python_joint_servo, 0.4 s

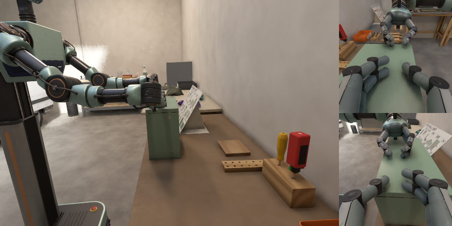R joints 46 19 43 82 -101 -8, 610 -205 271, 4 94 -35, 100 -1 8, 21, tips 0 -20 145, 12 19 147, -12 18 146. L joints 43 -12 49 61 -82 1, 615 -99 272, 3 -94 -33, -100 0 -8, 21, tips 0 20 146, 12 -19 147, -12 -18 147. Torso joints 776. Base. Camera 609 -1079 458, 7 96 -25, 100 -9 -4
right.servo_j([0.796, 0.332, 0.753, 1.435, -1.766, -0.139])
right.gripper.move(0.021)
right.move_thumb(0.000, -0.020, 0.145)
right.move_index(0.012, 0.019, 0.147)
right.move_middle(-0.012, 0.018, 0.146)
left.servo_j([0.759, -0.211, 0.847, 1.070, -1.432, 0.024])
left.gripper.move(0.021)
left.move_thumb(0.000, 0.020, 0.146)
left.move_index(0.012, -0.019, 0.147)
left.move_middle(-0.012, -0.018, 0.147)
torso.move(0.776)
base.move(0.000, 0.000, 0.000)

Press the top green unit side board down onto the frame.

right.servo_j([0.825, 0.309, 0.660, 1.374, -1.768, -0.140])
right.gripper.move(0.023)
right.move_thumb(0.000, -0.019, 0.146)
right.move_index(0.012, 0.018, 0.147)
right.move_middle(-0.012, 0.022, 0.150)
left.servo_j([0.788, -0.204, 0.743, 1.042, -1.424, 0.036])
left.move_index(0.012, -0.018, 0.147)
left.move_middle(-0.012, -0.017, 0.148)
torso.move(0.772)
